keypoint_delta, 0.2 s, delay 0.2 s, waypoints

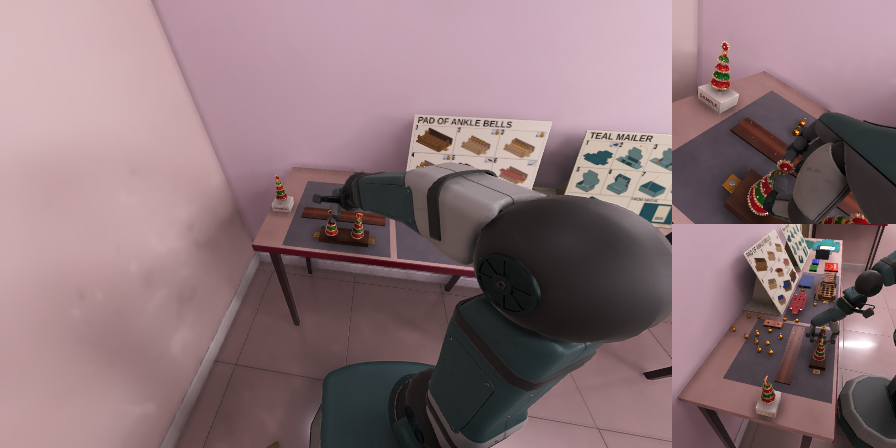R -15 489 509, -29 96 1, 5 0 100, 6, tips 18 31 106, 18 61 108, 7 44 72. Base. Camera 579, 0 71 70, 100 0 0

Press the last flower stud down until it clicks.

R506502496484495503488495512t500500500i500500500m500500502 B499500500
